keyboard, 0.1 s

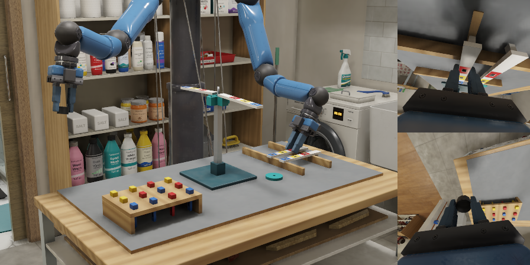R -406 330 1536, -7 97 -25, 83 20 52, 33. L 347 562 1886, -47 82 -32, 57 0 -82, 23. Base. Camera 612, 0 26 97, 100 0 0

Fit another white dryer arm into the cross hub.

R> x12 L> r3 w1 x11
